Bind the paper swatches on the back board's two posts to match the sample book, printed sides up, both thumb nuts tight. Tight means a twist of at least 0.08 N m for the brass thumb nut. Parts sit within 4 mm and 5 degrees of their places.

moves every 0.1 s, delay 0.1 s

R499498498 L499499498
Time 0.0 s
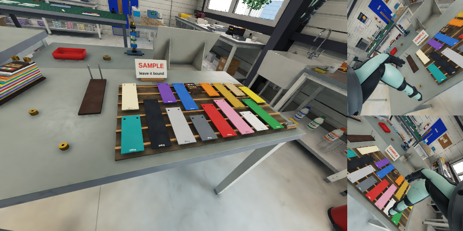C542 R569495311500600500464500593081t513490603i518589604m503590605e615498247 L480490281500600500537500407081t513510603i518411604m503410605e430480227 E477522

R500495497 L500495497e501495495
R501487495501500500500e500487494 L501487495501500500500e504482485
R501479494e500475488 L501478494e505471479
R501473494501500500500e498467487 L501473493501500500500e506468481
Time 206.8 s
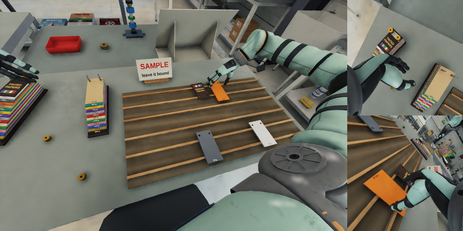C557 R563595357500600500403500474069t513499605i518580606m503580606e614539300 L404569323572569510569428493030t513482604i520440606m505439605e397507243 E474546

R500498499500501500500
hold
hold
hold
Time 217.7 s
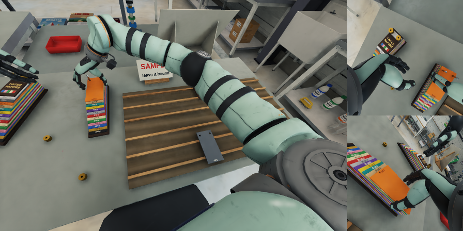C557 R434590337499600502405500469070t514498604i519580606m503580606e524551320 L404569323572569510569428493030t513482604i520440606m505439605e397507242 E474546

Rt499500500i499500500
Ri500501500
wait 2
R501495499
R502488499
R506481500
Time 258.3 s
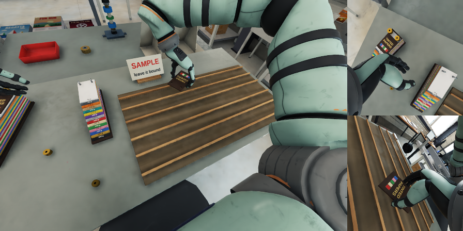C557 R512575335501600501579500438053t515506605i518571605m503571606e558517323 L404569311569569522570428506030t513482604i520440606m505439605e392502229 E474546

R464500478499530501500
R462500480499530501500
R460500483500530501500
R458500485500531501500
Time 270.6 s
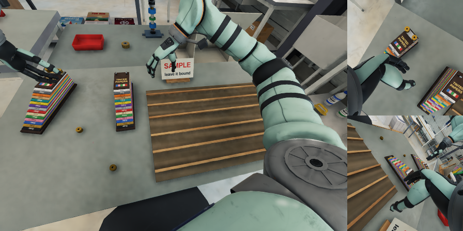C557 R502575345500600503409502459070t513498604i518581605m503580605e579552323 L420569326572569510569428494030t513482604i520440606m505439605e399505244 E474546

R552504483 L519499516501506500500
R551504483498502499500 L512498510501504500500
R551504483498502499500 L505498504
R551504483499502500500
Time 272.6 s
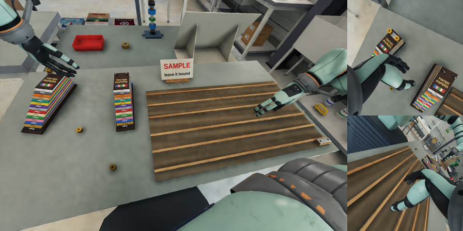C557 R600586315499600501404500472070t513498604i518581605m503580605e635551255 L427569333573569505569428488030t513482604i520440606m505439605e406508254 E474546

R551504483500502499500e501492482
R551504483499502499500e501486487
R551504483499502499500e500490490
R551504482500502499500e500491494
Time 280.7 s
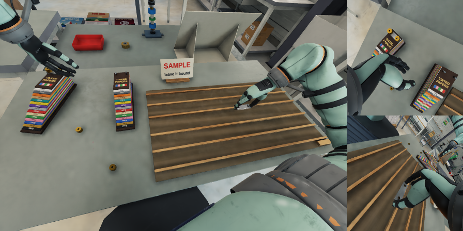C557 R570585321501600499402501479036t512507604i513572605m505538553e627569273 L427569333572569505569428488030t513482604i520440606m505439605e406507253 E474546

R446494514
R447495515500500502500e474507544
R447495515
R447494514
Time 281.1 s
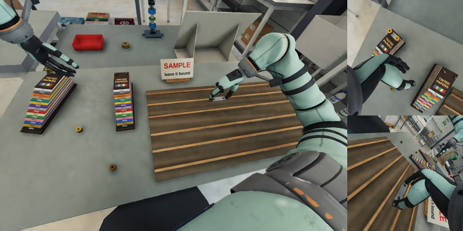C557 R546584328501600499402500479036t512507604i512572605m505538553e617570292 L427569333572569505569428488030t513482604i520440606m505439605e407507253 E474546

R447494514
R446494514
R446494514
R446495514e453504533
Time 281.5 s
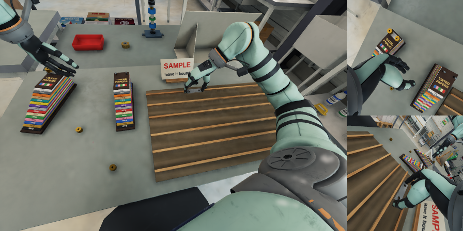C557 R526582333501600498402500479036t512506604i512572605m505538553e605570305 L427569333572569505569428488030t513482604i520440606m505439605e407507253 E474546

R447495514e451503529
R447494514e451499525
R447494514e450496522
R447495514
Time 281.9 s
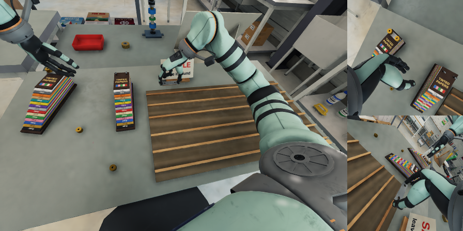C557 R503580340500600498402500479036t512506604i512572605m505538553e584571317 L427569333572569505569428488030t513482604i520440606m505439605e407507253 E474546

R446495514
R446495515
R447498514
R448500514
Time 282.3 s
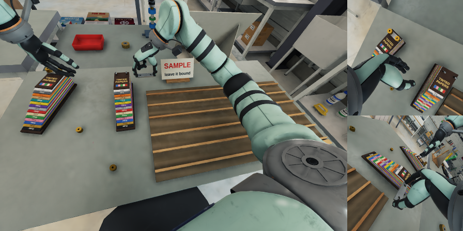C557 R476579347500600498402500479036t512506604i512572605m505538553e557565325 L428569333572569505569428488030t513482604i520440606m505439605e407507253 E474546

R453501513
R461502510
R471502507
R481501505
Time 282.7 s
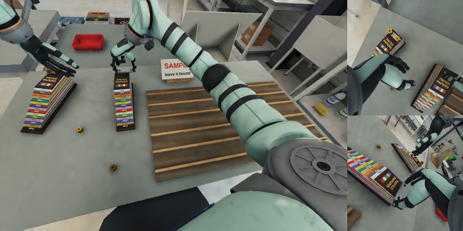C557 R460581352500600498402500479036t512506604i512572605m505538553e543561324 L428569333573569505569428488030t513482604i520440606m505439605e407507253 E474546

R490500502
hold
hold
hold
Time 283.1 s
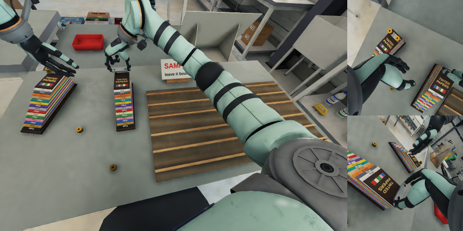C557 R456581353500600499402499479036t512506604i512572605m505538553e537560324 L428569333573569505569428488030t513482604i520440606m505439605e407507253 E474546

hold
hold
R502498499
hold
hold
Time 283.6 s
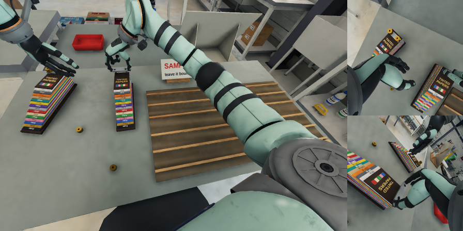C557 R456581353499600499402499479036t512506604i512572605m505538553e537560324 L428569333573569505569428488030t513482604i520440606m505439605e407507253 E474546

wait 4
R501500498499500500500
R501502498498500500500
R501503499
R501502499
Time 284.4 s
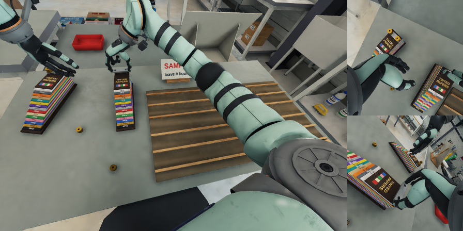C557 R456582353500600498402499479036t512506604i512572605m505538553e537560324 L428569333573569505569428488030t513482604i520440606m505439605e407507253 E474546

R501502498
R501502498
hold
hold
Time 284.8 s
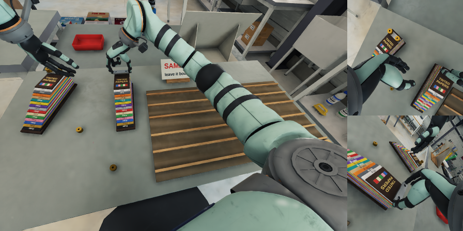C557 R456583353500600497402499479036t512506604i512572605m505538553e537561323 L428569333573569505569428488030t513482604i520440606m505439605e407507253 E474546

R500498499
hold
hold
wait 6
R501500499
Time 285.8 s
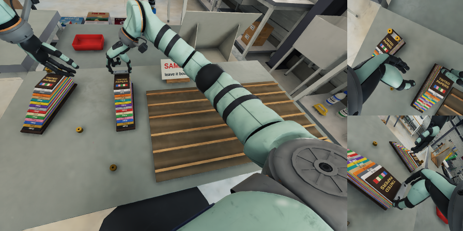C557 R456584353500600497402499479036t512506604i512572605m505538553e537561323 L428569333573569505569428488030t513482604i520440606m505439605e407507253 E474546

R502501499
R502502498
R501502498
hold
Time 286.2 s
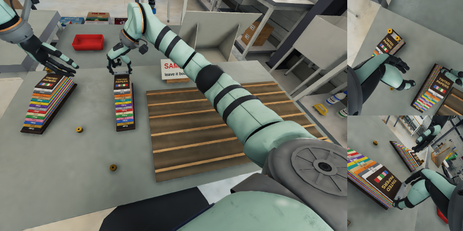C557 R457585353500600497402499479036t512507604i512572605m505538553e538562323 L428569333573569505569428488030t513482604i520440606m505439605e407507253 E474546

hold
R501499499
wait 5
Rt500510500i501490500
Rt500502500i500498500
Rt500499500i500501500
Rt500499500i500501500
Rt500498500i500502500
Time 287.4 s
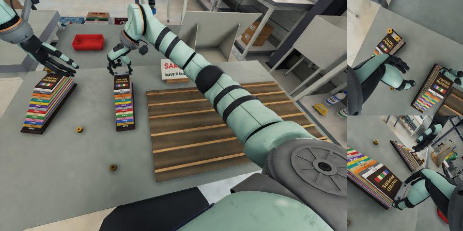C557 R457585353500600497402499479038t512505604i512573605m505538553e538562323 L428569333573569505569428488030t513482604i520440606m505439605e407507253 E474546

Rt500497500i500502500
Rt500493500i500507500m500499503
Ri500507500m500500505
Rm500500505
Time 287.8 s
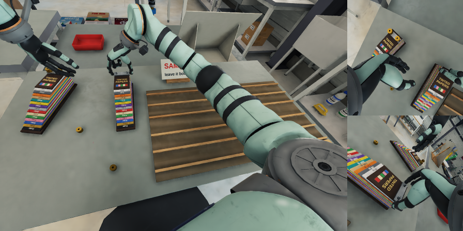C557 R457585353500600497402499479046t512500605i512579605m505537554e538562323 L428569333573569505569428488030t513482604i520440606m505439605e407507253 E474546

Rt501498500m500500505
Rm500500504
Rm500499504
hold
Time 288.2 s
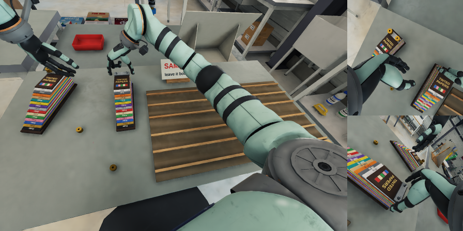C557 R457585353500600497402499479050t513497604i512582605m505537560e538562323 L428569333573569505569428488030t513482604i520440606m505439605e407507253 E474546

hold
R500495499
R501487499
R506481499
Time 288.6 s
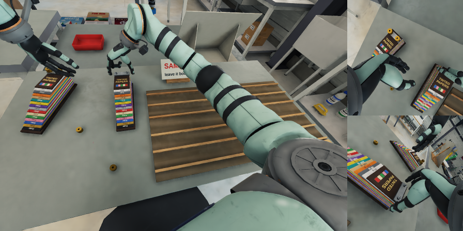C557 R456584353500600497402499479050t513497604i512582605m505536562e537561323 L428569333573569505569428488030t513482604i520440606m505439605e407507253 E474546

R518478500
R531477503
R543478505e529496505
R550481506500499499500e535498503 L503498497499498502500
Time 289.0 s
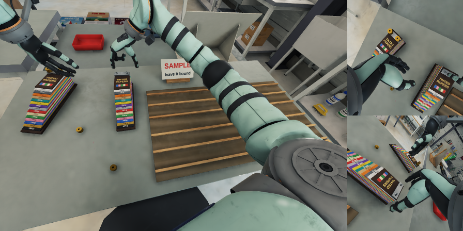C557 R464576354499600498402499480050t513497604i512582605m505536562e544558325 L428569333573569505569428488030t513482604i520440606m505439605e407507253 E474546

R553486506501499499500 L505499492497493505500
R554490506 L509499485493486509500
R554493506 L515498476489478514500
R555495506 L519499470486471519500
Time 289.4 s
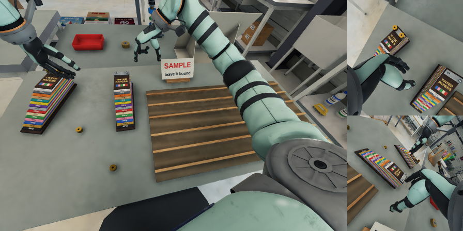C557 R486570357500600499402499479050t513497604i512582605m505536562e562558326 L430569329567574509574433500030t513482604i520440606m505439605e409503252 E474546

R555495506500500500500 L521500467484467522500e537482510
R554496506 L523501466483465523500e541490515
R551497506500500499500 L522502466483465523500e539499518
R544497505 L521502467483465522500e533508520
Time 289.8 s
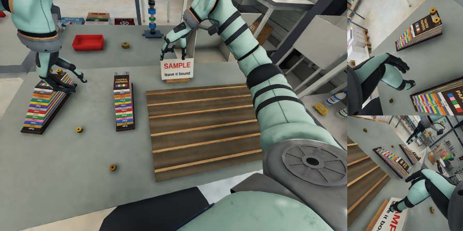C557 R513568361499600500402499479050t513497604i512582605m505536562e583556322 L438570314529595514576468557030t513482604i520440606m505439605e427493256 E474546

R531497503 L520502468484463519500e525513519
R518497501 L519503469487461513500
R508498499 L517503471493458506500
R502498499501500499500 L514502473497455501500
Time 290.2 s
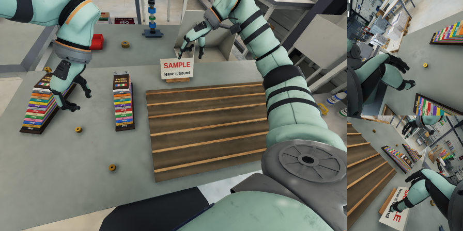C557 R525567363499600499402499479050t513497604i512582605m505536562e589554319 L446571301500600502534498594030t513482604i520440606m505439605e432496260 E474546

L513501473499455499500
L514501473499455499500e472498486
L514501473499454499500e473494481
L514501474500454499500e472493477
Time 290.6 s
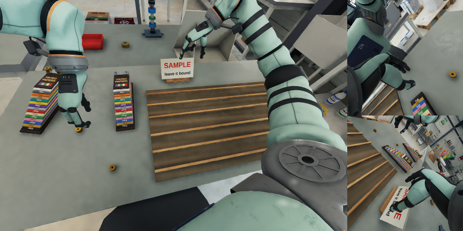C557 R526567363500600500402500479050t513497604i512582605m505536562e589554319 L452573291499600501475499597030t513482604i520440606m505439605e423496255 E474546

L514501474500454499500e473492473
R499498498 L513502475500455498500e469496470
L512504477500456498500e471497469
L512510477500463499500e476502476
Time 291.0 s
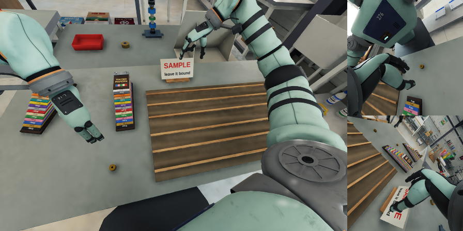C557 R525568363500600500402500479050t513497604i512582605m505536562e589554319 L458574280499600500419499559030t513482604i520440606m505439605e410492243 E474546

L514522475500480499500e483509492
L513531476e493513508
L509533484500499499500
L505530491
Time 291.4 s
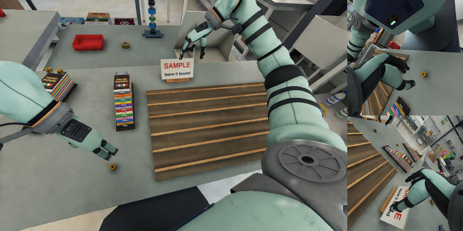C557 R525568363500600500402500479050t513497604i512582605m505536562e589554320 L464586270499600500404499528030t513482604i520440606m505439605e404496241 E474546

L502523495
L500515497
L500507498
hold
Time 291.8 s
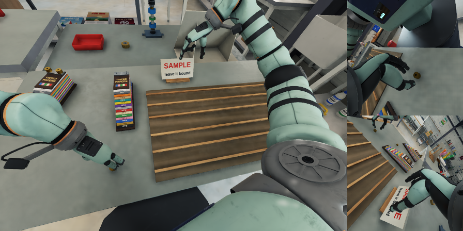C557 R525568363500600500402500479050t513497604i512582605m505536562e589554319 L465596268500600500404500528030t513482604i520440606m505439605e404500245 E474546

hold
hold
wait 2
R498498498
hold
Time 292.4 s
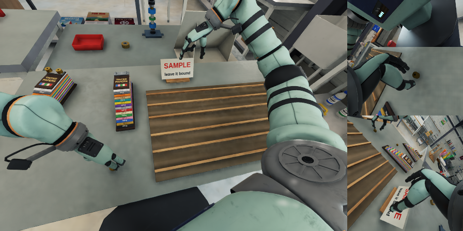C557 R525568363500600500402500479050t513497604i512582605m505536562e589554320 L465596268500600500404500528030t513482604i520440606m505439605e404500245 E474546

hold
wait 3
L500505494t500498500i500502500m500501500
L500511490t501489498i500506499m500505499
L500511492t500497500i500502500m500502500
